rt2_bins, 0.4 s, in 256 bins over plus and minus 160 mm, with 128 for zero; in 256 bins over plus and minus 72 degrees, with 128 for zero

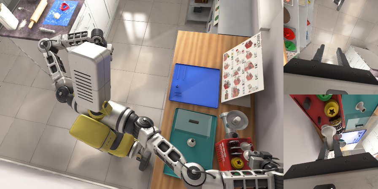R 167 -723 1169, 49 14 -86, -30 95 -1, 17. L 389 204 1125, 0 0 -100, -27 96 0, 40. Base. Camera -113 -379 2076, 34 25 -90, 43 -90 -9

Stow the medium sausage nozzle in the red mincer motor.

0 130 103 102 131 122 122 255 128 128 128 128 128 128 162 128 128 128
